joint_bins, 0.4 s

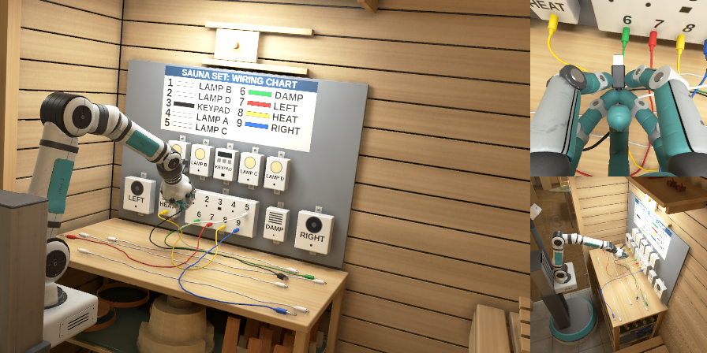R joints 7 5 109 22 28 112, 673 -35 162, 65 9 -76, -52 -67 -52, 18, tips 0 -24 147, 24 -8 147, 5 3 145, 13 -17 93, -5 -4 144. Torso joints 588. Base. Camera -893 -927 609, 92 35 -17, 37 -92 11

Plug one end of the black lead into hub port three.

145 156 99 122 124 141 28 128 128 128 128 128 128 128 128 128 128 128 128 128 128 128 128 128 128 128
